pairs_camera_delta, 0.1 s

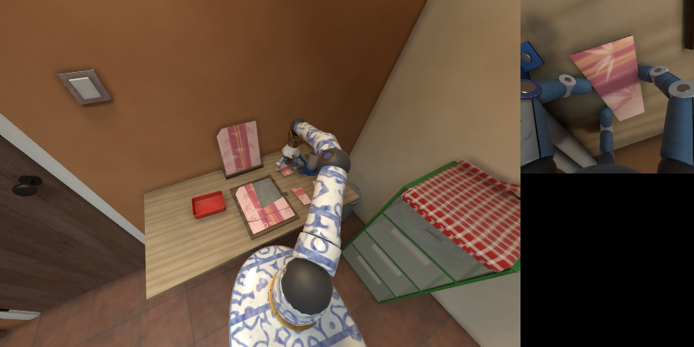R 146 -35 969, -12 73 67, -90 -37 24, 56, tips 0 -29 133, 43 25 147, -26 13 133. Base. Camera 1498, 0 -68 -74

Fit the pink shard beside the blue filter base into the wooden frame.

position x=+0 y=-1 z=-1 rotation rx=+0.1 ry=+0.2 rz=-0.1 grip=-15 thumb thumb_x=+0 thumb_y=+2 thumb_z=+0 index index_x=-11 index_y=-8 index_z=-1 middle middle_x=+2 middle_y=+2 middle_z=+0
